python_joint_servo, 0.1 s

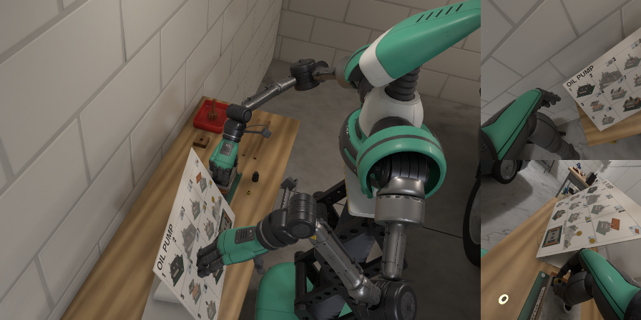R joints 51 42 -68 103 74 -55 -24, 422 -36 86, 0 -1 -100, 26 97 -1, 1, tips 14 35 123, 16 58 124, 6 44 67, -10 42 60, -22 40 54. L joints 2 57 41 118 66 -101 4, 373 465 342, 0 0 -100, -100 0 0, 96, tips 15 12 123, 21 -106 124, 4 -106 125, -13 -107 122, -28 -104 102. Torso joints 369. Base. Camera 390 1023 1132, 0 -74 -67, -99 -9 11
right.servo_j([0.889, 0.731, -1.191, 1.800, 1.293, -0.966, -0.411])
right.gripper.move(0.001)
right.move_thumb(0.014, 0.035, 0.123)
right.move_index(0.016, 0.058, 0.124)
right.move_middle(0.006, 0.044, 0.067)
right.move_ring(-0.010, 0.042, 0.060)
right.move_little(-0.022, 0.040, 0.054)
left.servo_j([0.031, 0.989, 0.717, 2.053, 1.157, -1.768, 0.069])
left.gripper.move(0.096)
left.move_thumb(0.015, 0.012, 0.123)
left.move_index(0.021, -0.106, 0.124)
left.move_middle(0.004, -0.106, 0.125)
left.move_ring(-0.013, -0.107, 0.122)
left.move_little(-0.028, -0.104, 0.102)
torso.move(0.369)
base.move(0.000, 0.000, 0.000)

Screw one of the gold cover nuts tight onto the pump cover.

right.servo_j([0.693, 0.706, -1.054, 1.957, 0.775, -1.043, 0.243])
right.gripper.move(0.000)
right.move_thumb(0.017, 0.048, 0.119)
right.move_index(0.017, 0.049, 0.121)
right.move_middle(0.006, 0.044, 0.066)
right.move_ring(-0.010, 0.042, 0.058)
right.move_little(-0.022, 0.041, 0.053)
left.servo_j([0.030, 0.989, 0.717, 2.050, 1.156, -1.766, 0.066])
